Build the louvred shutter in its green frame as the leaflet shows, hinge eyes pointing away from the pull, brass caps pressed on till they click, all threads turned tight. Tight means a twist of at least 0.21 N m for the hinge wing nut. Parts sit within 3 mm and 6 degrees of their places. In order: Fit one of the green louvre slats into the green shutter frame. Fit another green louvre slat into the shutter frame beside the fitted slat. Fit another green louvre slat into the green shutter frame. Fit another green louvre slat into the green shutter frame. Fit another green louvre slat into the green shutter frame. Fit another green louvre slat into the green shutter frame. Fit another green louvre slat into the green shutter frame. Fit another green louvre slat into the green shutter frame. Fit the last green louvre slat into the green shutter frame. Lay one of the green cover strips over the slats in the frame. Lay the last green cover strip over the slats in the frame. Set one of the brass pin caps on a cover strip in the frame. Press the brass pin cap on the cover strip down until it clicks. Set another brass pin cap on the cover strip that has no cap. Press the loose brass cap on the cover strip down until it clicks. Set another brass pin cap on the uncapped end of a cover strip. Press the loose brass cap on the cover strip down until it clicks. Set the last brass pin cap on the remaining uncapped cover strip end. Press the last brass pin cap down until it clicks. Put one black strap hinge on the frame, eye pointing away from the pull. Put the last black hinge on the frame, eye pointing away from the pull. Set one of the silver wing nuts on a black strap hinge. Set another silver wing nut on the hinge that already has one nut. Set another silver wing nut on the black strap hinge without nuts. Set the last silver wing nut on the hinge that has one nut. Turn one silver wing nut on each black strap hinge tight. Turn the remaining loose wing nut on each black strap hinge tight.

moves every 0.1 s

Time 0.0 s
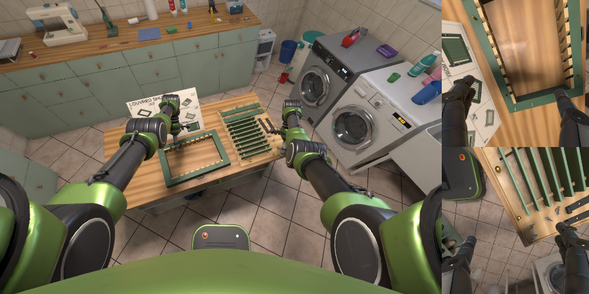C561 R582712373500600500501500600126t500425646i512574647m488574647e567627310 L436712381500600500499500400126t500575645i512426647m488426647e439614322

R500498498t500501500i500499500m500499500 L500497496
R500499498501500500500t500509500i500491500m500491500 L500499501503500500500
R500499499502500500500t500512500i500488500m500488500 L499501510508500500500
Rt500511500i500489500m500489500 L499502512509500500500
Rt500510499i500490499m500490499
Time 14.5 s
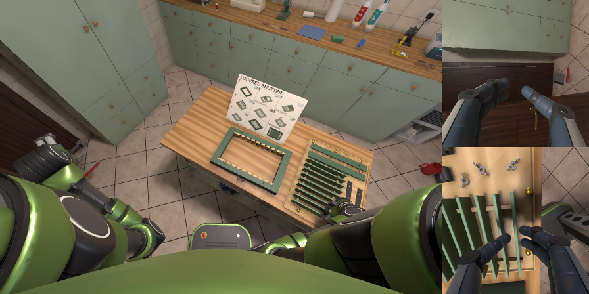C561 R622713280500600500450500413014t500484645i512515646m488515646e532655235 L352629323429526565516596479020t500519646i512482647m488482647e436657250

R500521499
R501524499500501499500
R501523499
R500519499t500504500i500496500m500496500
R500511499500500500500t500505500
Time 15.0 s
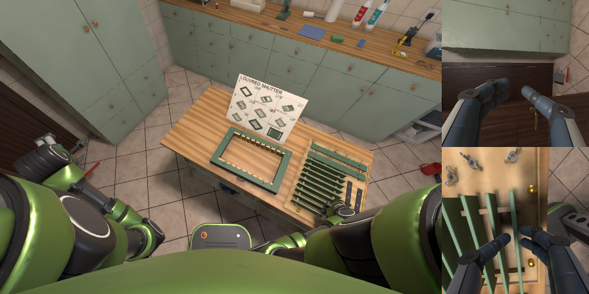C561 R622722280500600500449500414013t500484645i512514646m488514646e533655235 L352629323429526565516596479020t500519646i512482647m488482647e436657250

R500505499i500495500m500495500
Rt500505500i500495500m500495500
Rt500505500i500495500m500495500
Rt500501500i500499500m500499500
Rt500512494i500491496m500491496
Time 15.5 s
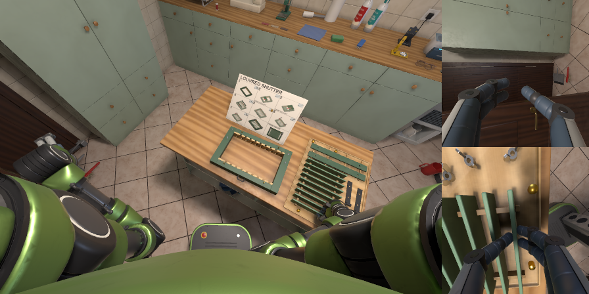C561 R622724280500600500450500414004t500489646i512510647m488510647e533655235 L352629323429526565516596479020t500519646i512482647m488482647e436657250

Rt500523486i500482490m500482490
R500499499t500530480i500476486m500476486
R500491500t500528482i500477487
R500481500i500476487m500476487
R500465501500499500500
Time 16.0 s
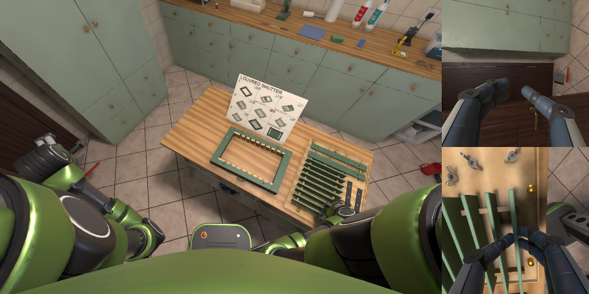C561 R621720280500600500450500414000t500492644i512509646m488509646e532655235 L352629323429526565516596479020t500519646i512482647m488482647e436657250

R497455505501496500500
R483464522504482499500
R467480542507468498500
R456494555508459498500
R452498560510457499500
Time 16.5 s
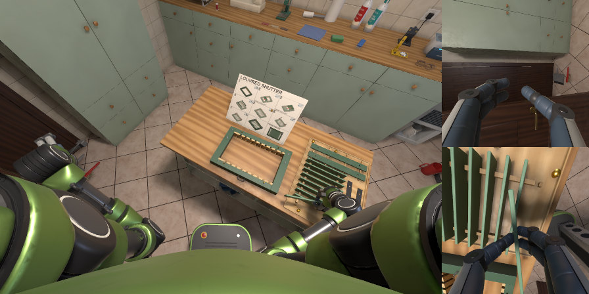C561 R613709292502600506478506403000t500492644i512509646m488509646e532654231 L352629323429526565516596479020t500519646i512482647m488482647e436657250

R450500561510458501500
R449500561511460502500
R448501560510462503500
R447501559510465504500
R446500559510467505500
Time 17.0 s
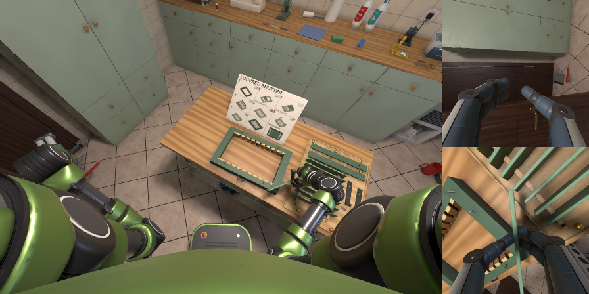C561 R587709321491598519540521411000t500492644i512509646m488509646e541656229 L352629323429526565516596479020t500519646i512482647m488482647e436657250

R446500558510469506500
R445500557509472507500
R444500556508474507500
R443500556508477508500
R443500555508479508500
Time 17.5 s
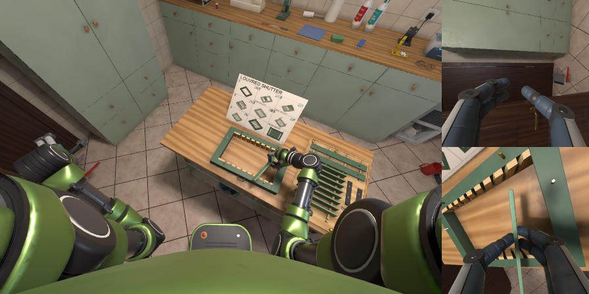C561 R563709345474594523569535436000t500492644i512509646m488509646e553657241 L352629323429526565516596479020t500519646i512482647m488482647e436657250

R442500554507482509500
R441499553506484509500
R440499553506487509500
R440500551506489509500
R444501546505492508500
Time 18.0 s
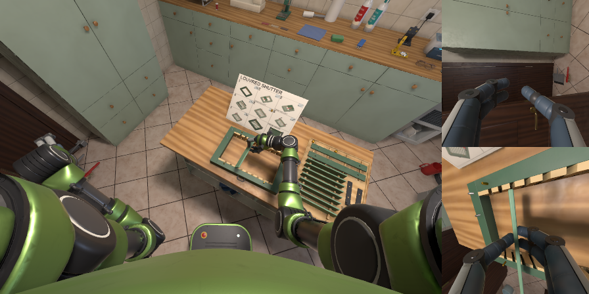C561 R537709368457587524575549456000t500492644i512509646m488509646e558655261 L352629322429526565516596479020t500519646i512482647m488482647e436657249

R452504539504494507500
R468510526503497505500
R483515513t500526484m500475487
R494513504
hold
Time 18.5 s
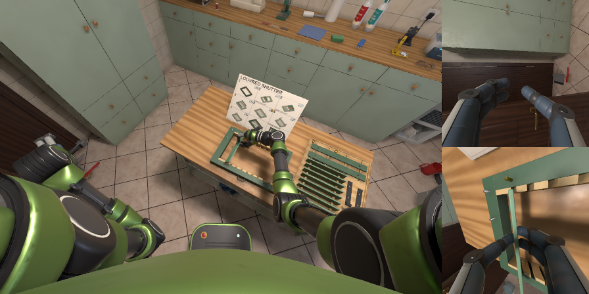C561 R525714377452584524574554460000t500492644i512509646m488509646e557652273 L352629322429526565516596479020t500519646i512482647m488482647e437657249

hold
hold
R501499499
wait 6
R501499500
R502500502501500500500
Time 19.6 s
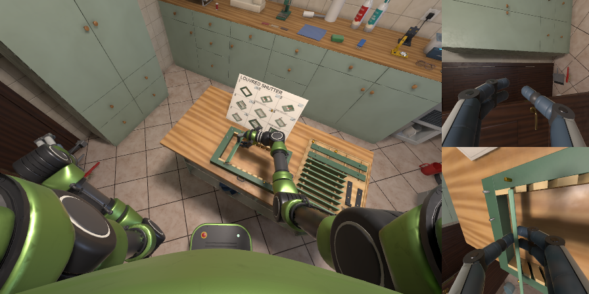C561 R525714377452584524574554460000t500492644i512509646m488509646e557652274 L352629322429526565516596479020t500519646i512482647m488482647e436657249

R503501503
R503503503
R502505501
R501506500
R500506499
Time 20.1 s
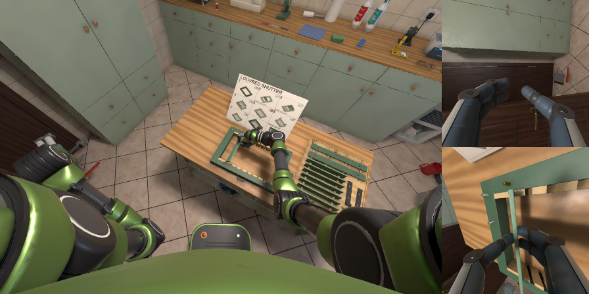C561 R526716378452584525574554460000t500492644i512509646m488509646e557651275 L352629322429526565516596479020t500519646i512482647m488482647e436657249

R499505500
R497505500
R496505501t500526485i500475486m500475486
R496505501
R497505501
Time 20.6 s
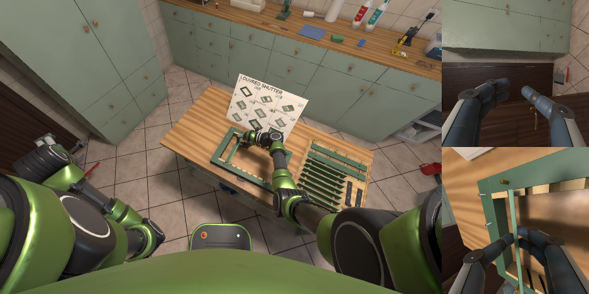C561 R525718379452584525574554461000t500492644i512509646m488509646e557651277 L352629322429526565516596479020t500519646i512482647m488482647e436657249

R497505501
R497504501
R497504501
R497504501
R496505501
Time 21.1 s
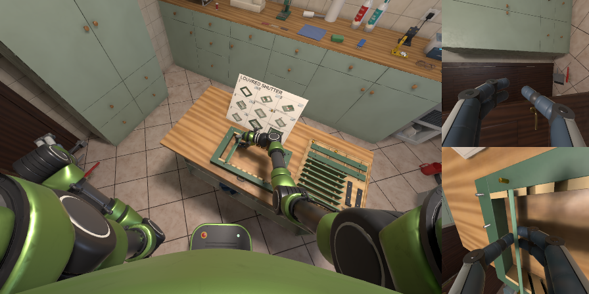C561 R524721380452584525574554460000t500492644i512509646m488509646e557650279 L352629322429526565516596479020t500519646i512482647m488482647e436657249

R496505501
R496505501
R496505501
R497505501
R497505501
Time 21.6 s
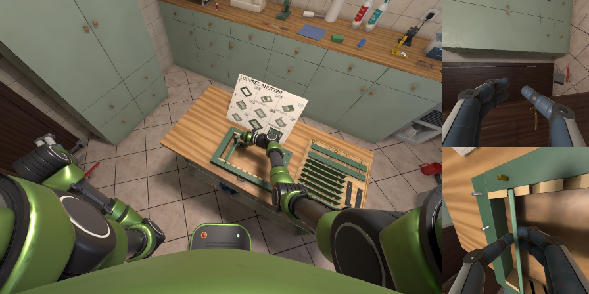C561 R522723380452584525574554460000t500492644i512509646m488509646e556649281 L352629322429526565516596479020t500519646i512482647m488482647e436657249

R497504501
R497504501
hold
hold
hold
